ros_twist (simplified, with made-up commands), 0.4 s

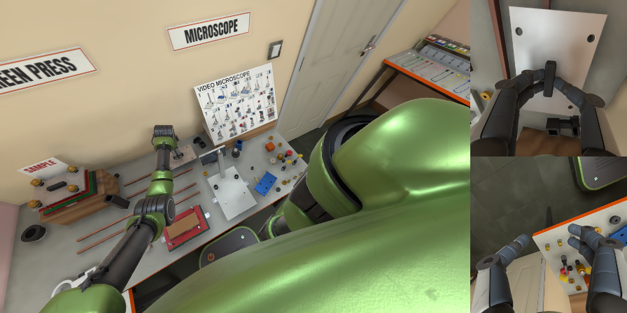R 149 -547 126, 0 0 -100, 31 95 0, 60, tips 0 -39 145, 12 38 147, -12 38 147. L 675 19 46, -16 1 -99, 99 -1 -16, 9, tips 0 15 144, 12 -12 146, -12 -12 146. Base. Camera 94 -35 818, 45 -25 -85, -49 -87 0

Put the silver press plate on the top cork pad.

right_twist: {linear: {x: -0.001, y: 0.000, z: 0.000}, angular: {x: 0.00, y: 0.00, z: 0.00}}
right_gripper: {position: 0.061}
right_thumb: {thumb_x: 0.000, thumb_y: 0.000, thumb_z: 0.000}
right_index: {index_x: 0.000, index_y: 0.000, index_z: 0.000}
right_middle: {middle_x: 0.000, middle_y: 0.000, middle_z: 0.000}
left_twist: {linear: {x: -0.011, y: 0.001, z: 0.016}, angular: {x: -0.01, y: -0.02, z: 0.00}}
left_gripper: {position: 0.000}
left_thumb: {thumb_x: 0.000, thumb_y: 0.000, thumb_z: 0.000}
left_index: {index_x: 0.000, index_y: 0.000, index_z: 0.000}
left_middle: {middle_x: 0.000, middle_y: 0.000, middle_z: 0.000}
cmd_vel: {linear: {x: 0.000, y: 0.000}, angular: {z: 0.000}}
